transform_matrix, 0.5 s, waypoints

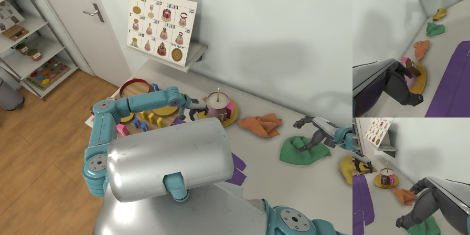R 421 -319 294, -7 42 -90, 99 17 0, 81, tips 15 -2 124, 21 95 126, 4 95 125. L 520 89 137, -3 -5 -100, -66 75 -2, 35, tips 15 -12 124, 15 -81 125, 6 -44 74. Base. Camera -28 -77 990, 50 27 -83, 32 -94 -12
right matrix: -0.158 0.985 -0.070 0.421 0.890 0.172 0.421 -0.319 0.427 0.004 -0.904 0.294; gripper: 0.081; thumb: 0.015 -0.002 0.124; index: 0.021 0.095 0.126; middle: 0.004 0.095 0.125
left matrix: -0.752 -0.659 -0.028 0.520 -0.657 0.752 -0.049 0.089 0.053 -0.018 -0.998 0.137; gripper: 0.035; thumb: 0.015 -0.012 0.124; index: 0.015 -0.081 0.125; middle: 0.006 -0.044 0.074
base: 0.000 0.000 0.000

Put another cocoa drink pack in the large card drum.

right matrix: -0.158 0.985 -0.070 0.421 0.891 0.172 0.420 -0.318 0.425 0.004 -0.905 0.295; gripper: 0.082
left matrix: -0.462 -0.880 -0.109 0.401 -0.851 0.475 -0.226 0.258 0.251 -0.012 -0.968 0.147
